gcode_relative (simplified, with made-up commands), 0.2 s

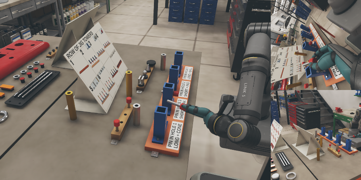R 322 266 1043, 96 -28 2, -21 -78 -59, 15, tips 14 25 104, 18 52 105, 4 53 105. Base. Camera 307 921 1521, 23 -81 -54, -96 -27 0

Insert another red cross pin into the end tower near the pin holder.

G91 G1 X-11.1 Y0.3 Z-16.1 A-5.1 B2.2 C5.6 S0.6
